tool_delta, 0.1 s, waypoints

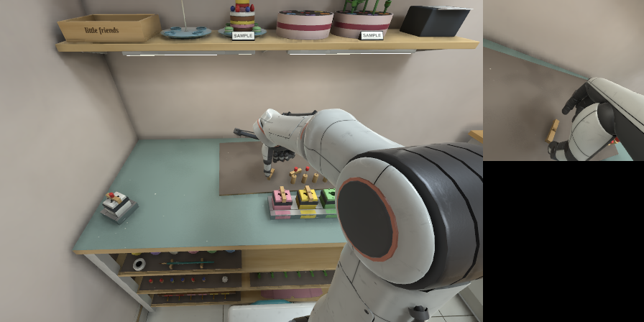R 123 552 603, 0 100 0, 44 0 90, 43, tips 21 22 177, 21 111 178, 9 62 105, -14 57 94, -30 56 85. Base. Camera 621, 0 66 75, 100 0 0

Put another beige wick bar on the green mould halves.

R498501528500500500499t500503500i500497500m500500500r500501499l500500500 B500500500
